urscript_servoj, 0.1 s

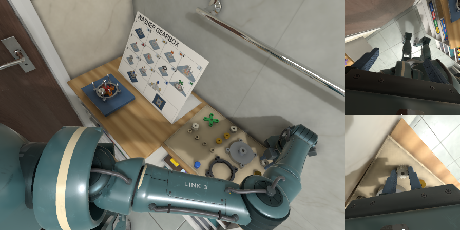R joints 99 103 -116 57 -82 74 -143, 190 -759 25, 1 -1 -100, -99 -12 -1, 28. L joints 167 54 -110 109 -33 115 -119, 241 243 453, 0 0 -100, 0 -100 0, 110. Torso joints 372. Base. Camera -56 -344 679, 57 -7 -82, -2 -100 8
servoj([1.7363, 1.7934, -2.0285, 0.9996, -1.4346, 1.2916, -2.4967]) # right
rq_move(190) # right
servoj([2.9061, 0.9414, -1.9247, 1.9102, -0.5745, 2.0131, -2.0771]) # left
rq_move(0) # left
set_torso([0.372])
set_base([0.000, 0.000, 0.0000])

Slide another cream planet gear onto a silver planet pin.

rq_move(223) # right
set_base([0.000, 0.000, 0.0002])
